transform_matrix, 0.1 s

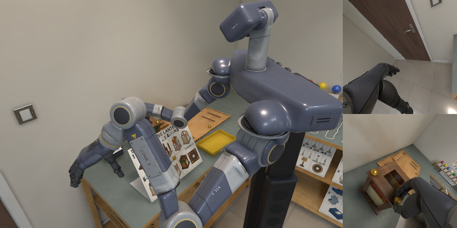R 486 -490 212, 0 0 -100, -62 -78 0, 19, tips 15 29 125, 23 62 125, 6 62 125, -10 43 56, -22 42 51. L 535 210 504, 0 0 -100, -100 0 0, 96, tips 15 12 123, 21 -106 124, 4 -106 125, -13 -107 122, -28 -104 102. Base. Camera 338 689 963, -3 -87 -49, -100 6 -4
right matrix: 0.783 -0.622 -0.003 0.486 -0.622 -0.783 -0.002 -0.490 -0.001 0.003 -1.000 0.212; gripper: 0.019; thumb: 0.015 0.029 0.125; index: 0.023 0.062 0.125; middle: 0.006 0.062 0.125; ring: -0.010 0.043 0.056; little: -0.022 0.042 0.051
left matrix: 0.000 -1.000 -0.002 0.535 -1.000 0.000 0.000 0.210 0.000 0.002 -1.000 0.504; gripper: 0.096; thumb: 0.015 0.012 0.123; index: 0.021 -0.106 0.124; middle: 0.004 -0.106 0.125; ring: -0.013 -0.107 0.122; little: -0.028 -0.104 0.102
base: 0.000 0.000 0.000

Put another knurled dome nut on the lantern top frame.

right matrix: 0.870 -0.492 0.003 0.486 -0.492 -0.870 0.004 -0.490 0.001 -0.005 -1.000 0.211; gripper: 0.022; thumb: 0.015 0.027 0.125; index: 0.023 0.064 0.125; middle: 0.006 0.064 0.125; ring: -0.011 0.042 0.056
left matrix: 0.000 -1.000 -0.002 0.535 -1.000 0.000 0.001 0.210 -0.001 0.002 -1.000 0.504
